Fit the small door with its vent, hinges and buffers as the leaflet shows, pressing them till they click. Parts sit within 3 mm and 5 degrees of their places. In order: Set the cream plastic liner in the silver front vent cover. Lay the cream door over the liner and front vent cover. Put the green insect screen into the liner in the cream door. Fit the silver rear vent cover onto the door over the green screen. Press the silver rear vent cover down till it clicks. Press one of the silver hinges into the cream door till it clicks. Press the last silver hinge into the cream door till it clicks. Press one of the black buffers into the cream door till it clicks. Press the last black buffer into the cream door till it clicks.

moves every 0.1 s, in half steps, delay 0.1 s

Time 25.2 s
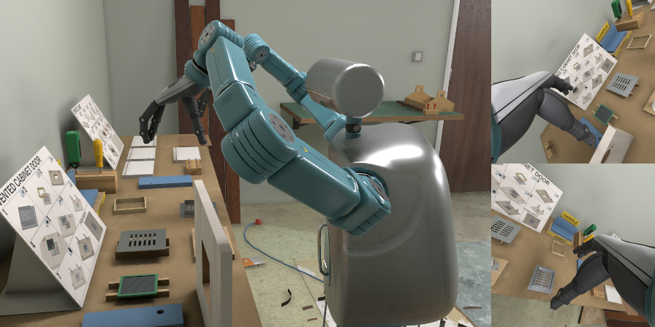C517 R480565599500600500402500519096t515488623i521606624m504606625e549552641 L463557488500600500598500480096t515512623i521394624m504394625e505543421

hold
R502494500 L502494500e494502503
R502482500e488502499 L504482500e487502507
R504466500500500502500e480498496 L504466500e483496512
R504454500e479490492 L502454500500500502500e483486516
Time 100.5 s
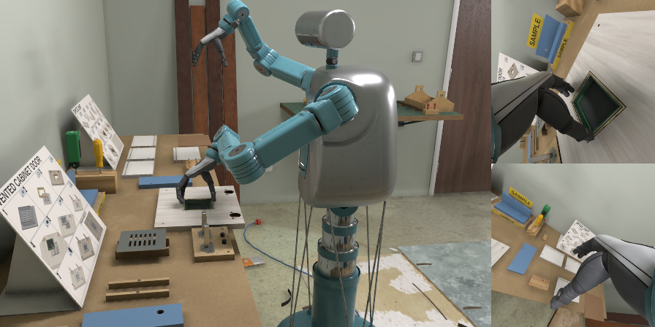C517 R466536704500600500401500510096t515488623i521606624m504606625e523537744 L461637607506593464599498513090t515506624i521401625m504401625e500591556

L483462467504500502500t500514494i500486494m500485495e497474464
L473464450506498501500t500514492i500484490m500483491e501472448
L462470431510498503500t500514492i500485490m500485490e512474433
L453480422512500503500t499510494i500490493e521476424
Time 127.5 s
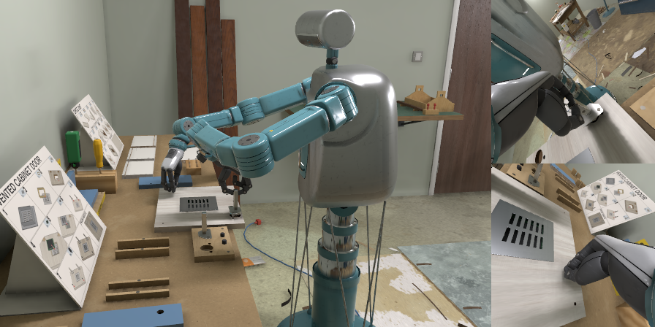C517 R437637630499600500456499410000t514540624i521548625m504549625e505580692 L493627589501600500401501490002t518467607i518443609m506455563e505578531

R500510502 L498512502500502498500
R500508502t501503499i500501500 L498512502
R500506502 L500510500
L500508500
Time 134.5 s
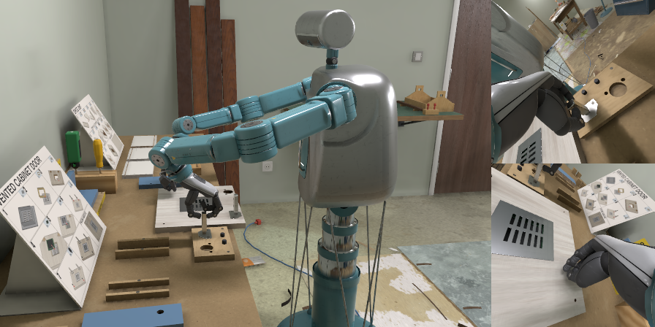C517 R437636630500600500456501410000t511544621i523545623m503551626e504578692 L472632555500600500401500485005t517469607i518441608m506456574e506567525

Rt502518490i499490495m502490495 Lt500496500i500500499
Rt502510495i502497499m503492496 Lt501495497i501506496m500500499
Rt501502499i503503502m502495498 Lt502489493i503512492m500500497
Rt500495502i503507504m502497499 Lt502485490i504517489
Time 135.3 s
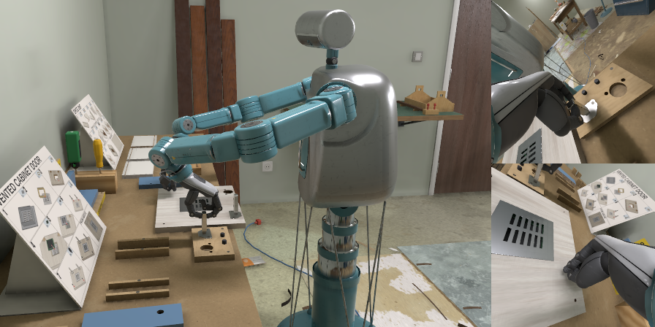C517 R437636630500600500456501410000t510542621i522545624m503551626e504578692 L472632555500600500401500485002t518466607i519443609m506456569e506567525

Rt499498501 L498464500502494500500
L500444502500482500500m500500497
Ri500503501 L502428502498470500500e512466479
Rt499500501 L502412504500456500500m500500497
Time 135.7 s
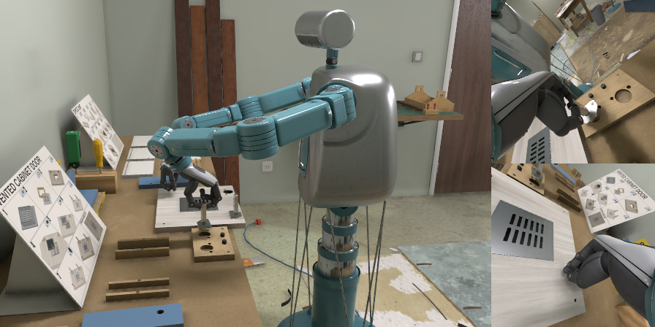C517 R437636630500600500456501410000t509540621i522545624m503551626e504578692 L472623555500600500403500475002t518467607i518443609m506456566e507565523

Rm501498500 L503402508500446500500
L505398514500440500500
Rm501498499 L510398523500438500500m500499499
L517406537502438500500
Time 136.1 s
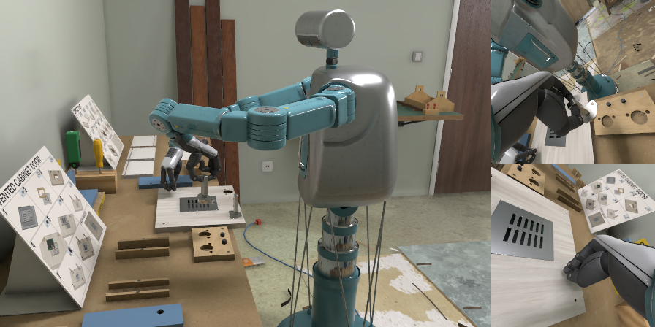C517 R437636630500600500456500410000t509541622i521545624m503551627e504578692 L472602557499600500420499440002t518467607i518443609m506456563e512557517

L523416550502438498500e532472473
Rt499501500i500502501m500498499 L528430566500438498500e530472477
L533444577500438498500
L538458587502438500500
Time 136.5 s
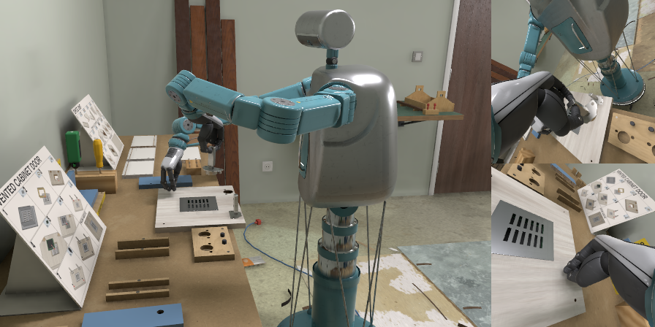C517 R437636630500600500456501410000t509541622i521546624m503551626e504578692 L477586569500600499454499411002t518467607i518443609m506455563e519551511

L538472593502436500500
L539482599502436500500
L537490603502434500500
L538498605502434500500e478474520
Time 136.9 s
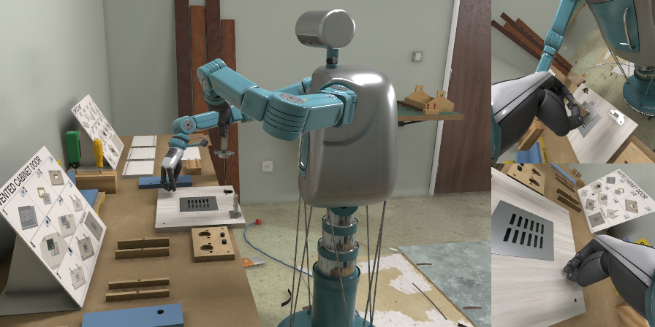C517 R437636630500600500456501410000t509541623i521547625m503551626e504578692 L485580589500600499498499400002t518467607i518443609m506455563e522549509

L535504603500436500500e464466529
L531512604500438500500e444462549
L529520604502438500500
L523532600502436502500
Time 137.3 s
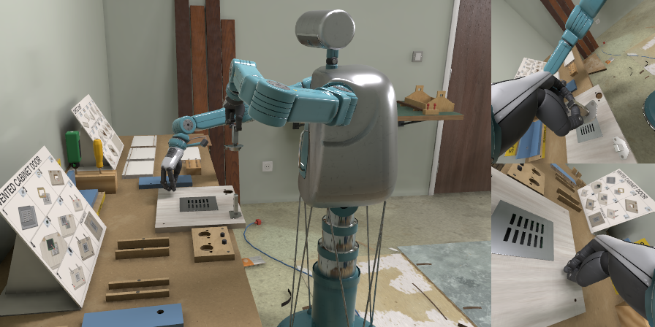C517 R437636630500600501456501410000t509541623i521547625m503551626e504578692 L493581610501600499543498410002t518467607i518443609m506455563e515542516

L517542595502436502500
Ri499500500 L506556586502436502500
L499568576502436502500
L487582559502436502500
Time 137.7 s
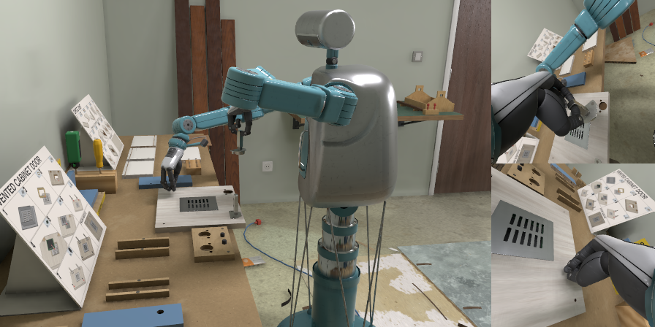C517 R437636630500600501456501410000t509541623i521547625m503551626e504578692 L495591629501600500578499438002t518467607i518443609m506455563e498537539

L480592546500436502500e460546618
L475600530500436500500e475558605
L474604520500438502500e484568586
L475596512500442502500e492570569
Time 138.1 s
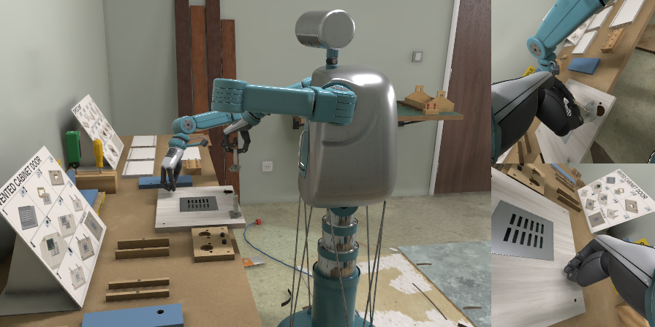C517 R437636630500600500456501410000t509541623i520548625m503551626e504578692 L491610638501600500598499479002t518467607i518443609m506455563e489546563

L479580508500450502500e499562552
L484556503500466500500e503544534
L490536501500480500500e504528522
L496518500500490500500
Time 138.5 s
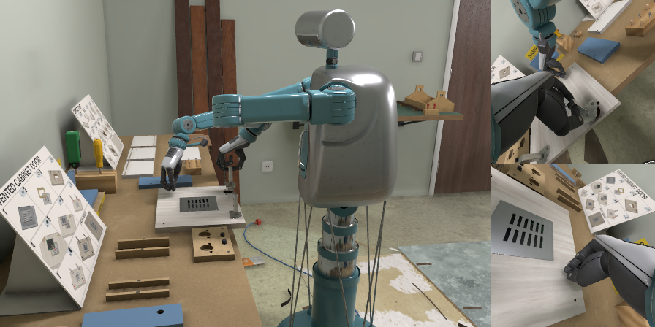C517 R437636631500600500456501410000t509541623i520548625m503551626e504578692 L487625639500600500600500510002t518467607i518443609m506455563e488558575

hold
hold
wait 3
L498498500
hold
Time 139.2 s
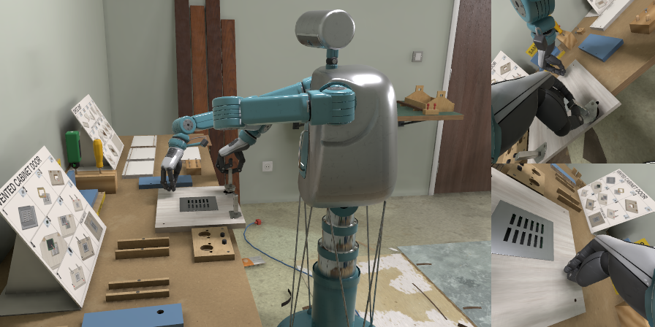C517 R437636630500600500456501410000t509541623i520548625m503551626e504578692 L487627639500600500599500512002t518467607i518443609m506455563e488560576

hold
hold
R500502500 L498502500502500502500
R500504500 L496504500502502502500
R500508498 L494506503504506502500
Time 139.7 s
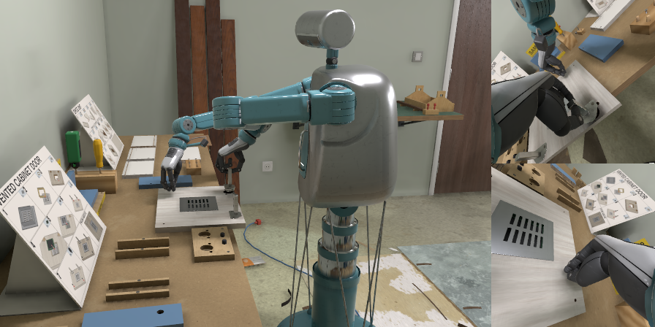C517 R437636630500600500456501410000t509541623i520548625m503551626e504578692 L486627640500600501599500512002t518467607i518443609m506455563e488560576

R498510498 L494510505506508503500
R498512498500498502500 L496512502
R500510498 L496514500502504502500
R500508498 L498512500
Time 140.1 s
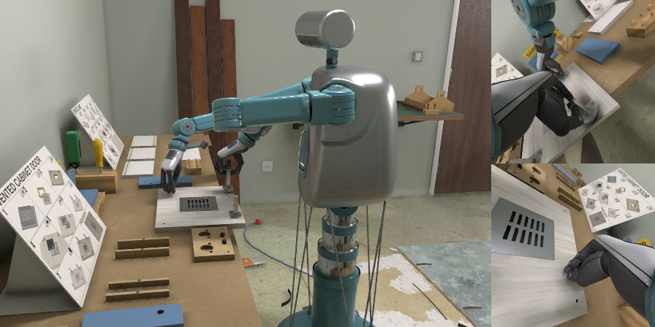C517 R437638630500600500456500410000t509541623i520548625m503551626e504579691 L485629640498600504600501508002t518467607i518443609m506455563e488561574

L500512500
L500510500
R500500500
L500502500
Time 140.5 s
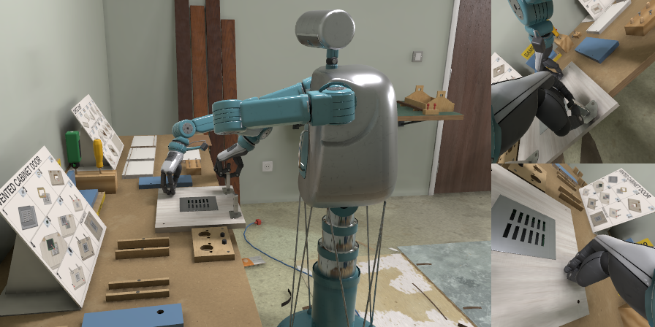C517 R437639630499600501457500410000t509541623i520548625m503551626e505579690 L485631640498600504600502507002t518467607i518443609m506455563e489563574

hold
hold
hold
R500504500 L500504500t502481489i505520485
R500506500 L500506500t502479487i505521483
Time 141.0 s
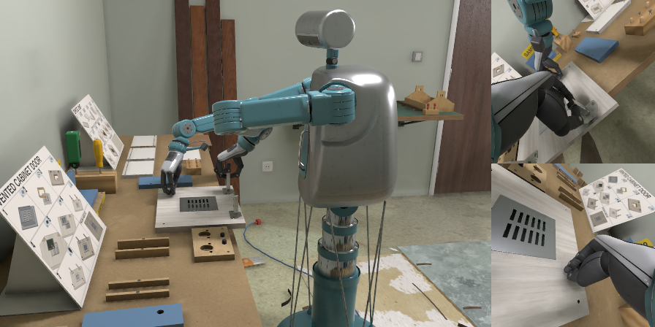C517 R437639630499600501457500410000t509541623i520548625m503551626e505579690 L485631640498600504600502507002t518467607i518443609m506455563e489563574

R500510500 L500512498
R498512500 L498520498i505522483
R500514500e500498496 L498526498
R500516500500500498500e498496498 L500532498
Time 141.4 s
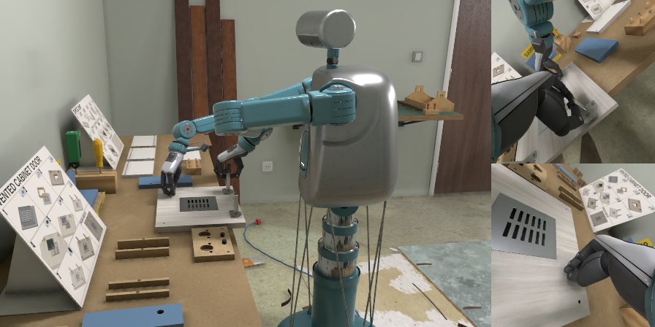C517 R437640630499600500457500410000t509541623i520548625m503550625e505580689 L485632641497600505600502507002t518467606i519443609m506455563e489563574

L500532496t502478487i504521485
L497534494
hold
hold
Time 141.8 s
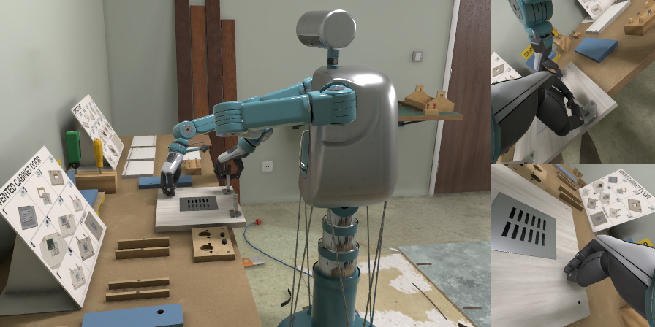C517 R437640629499600500457499410000t509540623i520547625m503550625e504579689 L485633641497600505600503507003t519467606i519443607m506455563e489564574

Rm500500501 L500528496
Rt500501499
hold
Rt500501499 L500526496t501488494i502512494
Rm500501501 L500520496t500499500i500501500
R500512504 L500512496t500501500i501500500
R500510504t500501500 L498502496t500502500i500499500e500494500
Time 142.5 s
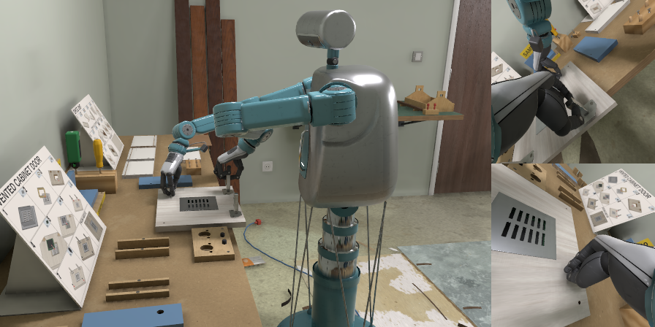C517 R437640629499600500457499410000t509539622i520547625m504549625e504579689 L485634641498600504600502507003t519467606i519443607m506455563e489565574

R502508504 L498488498t500503500i500498500e498484498
R502504504 L500478500t500504500i500497500
R503496506 L500470500t499509500i499490501m500501504
R505484512 L500464500t498508501i498489501m500501506
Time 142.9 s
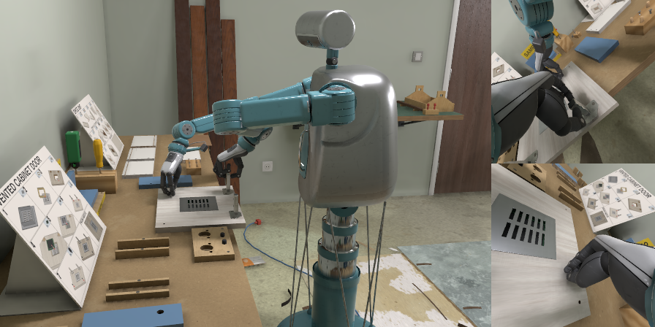C517 R437640630499600500457500410000t509539623i520547625m503550625e504578690 L485631640498600504600502507009t519471606i519440607m506455563e488563574

R508470525500502500500e496482549 L500466500t498504500m500500506
R512460543 L500472500m500500506
R520456562500504500500 L500482502m500500505
R525458580t499501500 Lm500500504
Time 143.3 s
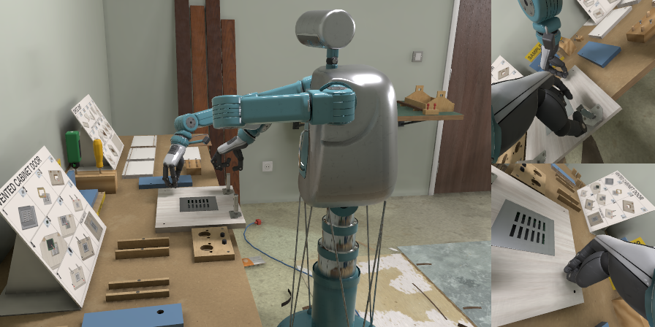C517 R439633636499600500456500410000t509540622i520547625m503551626e504575699 L485624640498600504600502507019t517477607i517430608m506456571e488559573

R528460590500504498500m500499499
R528462594498504498500
R530462592500504498500m500498499e534478591
R528466592500504498500t499502500e538476583
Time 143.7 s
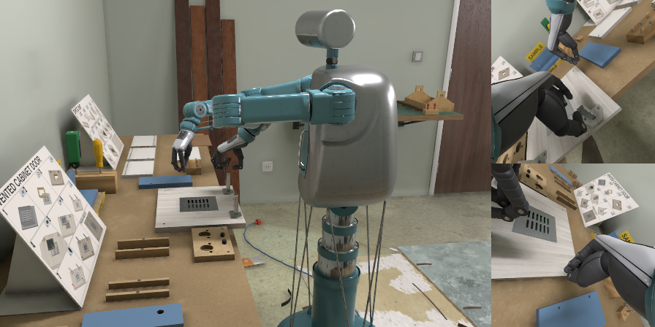C517 R445625655499600500453499412000t509540623i520547625m503551626e508573720 L485624640498600504600502507019t517477607i517430608m506456574e488558573

R528468592500504500500
R528470592500504500500
R530470594500504498500
R528470594500504498500
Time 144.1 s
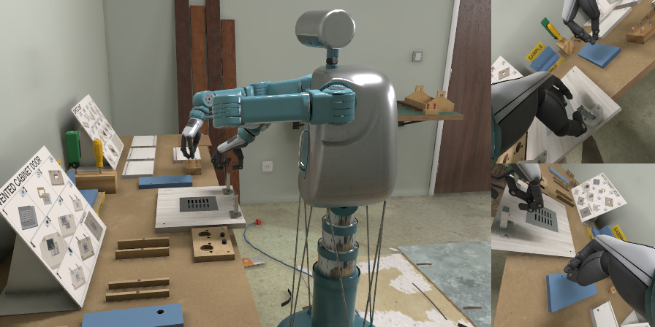C517 R451618674499600500450499413000t508540623i520547625m503551626e517568737 L485624640498600504600502507019t517477607i517430608m506456574e488558573

R528472594500504498500
R528474592500504500500
R530474594500504500500e555480549
R531476598502504498500e556478545
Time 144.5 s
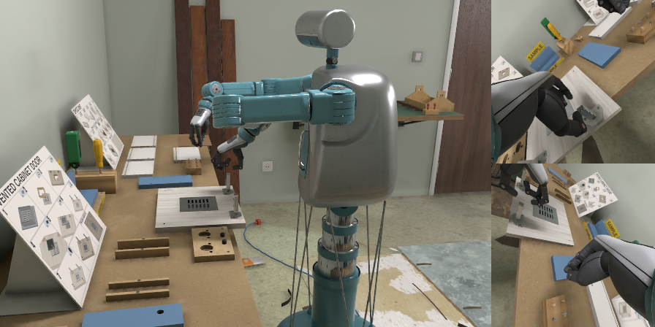C517 R457612694499600500447499415000t508540623i520547625m503551626e528566750 L485624640498600504600502507019t517477607i517430608m506456574e488558573

R531476602502504498500e556482539
R531476602500504500500e557484535
R531478602500506500500
R531480602
